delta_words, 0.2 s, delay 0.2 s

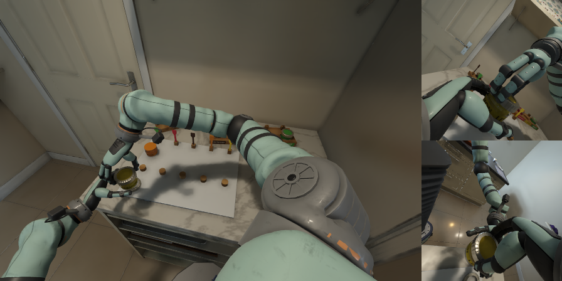R -231 407 289, 1 100 0, -73 1 -68, 52, tips 12 7 105, 17 72 105, 3 71 105. L -232 440 289, 95 3 31, 31 0 -95, 69, tips 13 2 105, 18 -80 106, 4 -79 105. Base. Head -48 41. Camera 588, 2 68 73, 100 -3 0

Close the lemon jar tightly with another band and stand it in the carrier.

R left 1 up 1 near 1 ccw 44 close 15t501523497i500485499m502493499 L right 0 open 1t500500500i500500500m500500500 B500500500
